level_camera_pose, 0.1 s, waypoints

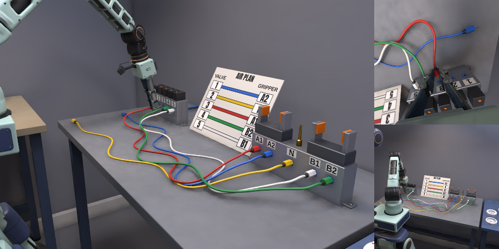R -134 351 1346, 22 97 14, -52 0 85, 15. Base. Camera 422, 0 31 95, 100 0 0
R467588587522597514448500585015 B500500500

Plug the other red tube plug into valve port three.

R468588588522597514447500585000
